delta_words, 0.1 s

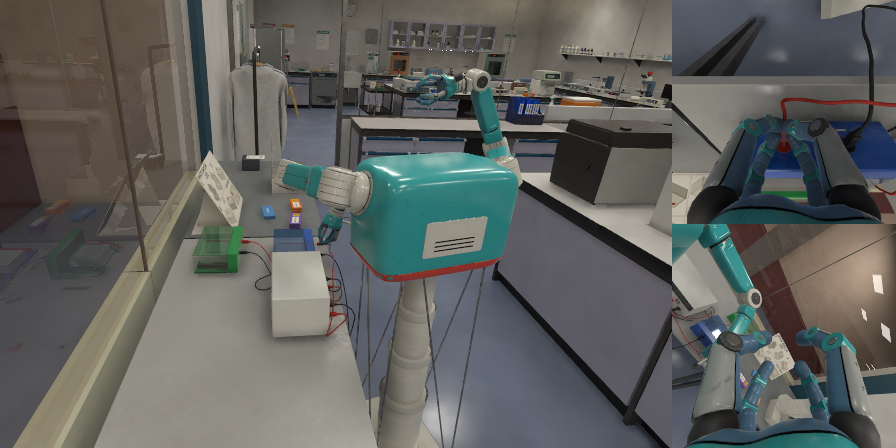R 292 161 1478, -95 21 -22, -28 -32 91, 39, tips 0 -27 123, 26 0 123, 0 26 123, -26 0 123. L -11 754 1498, -32 95 -4, 76 23 -61, 7, tips 0 7 121, 8 0 122, 0 -14 124, -13 0 124. Base. Camera 813, 2 41 91, 100 -5 0

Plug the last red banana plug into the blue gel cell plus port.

R right 0 open 1t500500500i501500500m500501500r499500500 L left 4 close 7t500487491i478500484m500526482r528500481 B500500500
